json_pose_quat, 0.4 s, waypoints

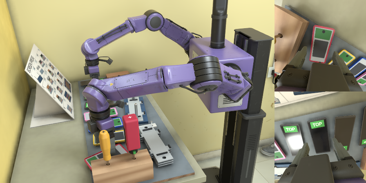R 620 -170 73, 0 0 -100, 12 -99 0, 75. L 577 341 75, 0 1 -100, 45 -89 -1, 81. Base. Camera 514 1118 662, -7 -89 -45, -99 11 -6
{"right": {"position": [0.620, -0.170, 0.073], "rotation": [0.001, -0.998, -0.061, 0.002], "gripper": 0.075}, "left": {"position": [0.577, 0.341, 0.075], "rotation": [0.003, -0.972, -0.233, 0.000], "gripper": 0.081}, "base": [0.000, 0.000, 0.000]}

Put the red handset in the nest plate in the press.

{"left": {"position": [0.577, 0.341, 0.035], "rotation": [-0.003, -0.972, -0.233, -0.001]}}
